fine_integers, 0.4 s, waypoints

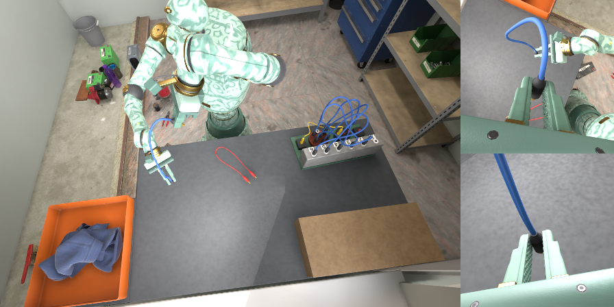R 619 140 118, 36 69 -63, 89 -45 0, 15. L 529 243 517, 34 -31 -89, -68 -74 0, 14. Base. Camera 754 586 1028, -36 -28 -89, -50 86 -7
61887,14006,11845,-21196,-13043,-10196,1473,52880,24333,51689,27022,-10536,6561,1440,0,0,0

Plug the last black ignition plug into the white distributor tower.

61939,13874,13585,-21182,-13051,-10220,0,52883,24280,50528,27017,-10535,6576,33,9,3,-3
